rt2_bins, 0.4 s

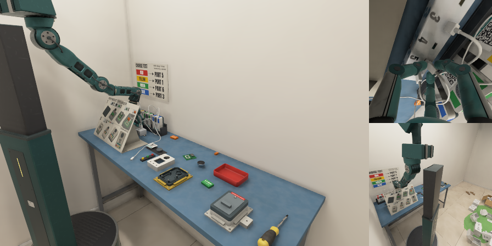R 546 -169 887, 30 -13 -95, 87 -36 32, 17, tips 0 -16 151, 15 9 152, -14 8 152. Base. Camera -652 -1055 1404, 86 38 -33, 40 -92 0

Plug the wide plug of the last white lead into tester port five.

0 126 129 129 130 130 128 253 128 128 128 127 126 127 128 126 128 128 128 128
